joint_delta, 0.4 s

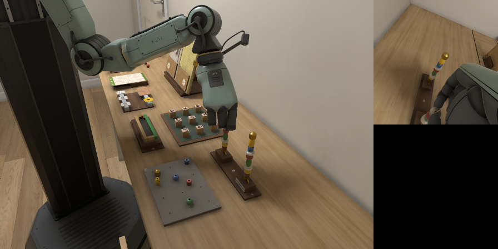R joints -34 17 98 -20 -98 67, 573 270 130, -8 25 -96, 80 -56 -21, 4, tips 22 38 129, 24 70 130, 8 53 81, -13 50 72. Torso joints 728. Camera 979 -216 528, -64 55 -54, 65 76 0

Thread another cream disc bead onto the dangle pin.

R500491481501527510496t500504498i500498500m500500500r500500500
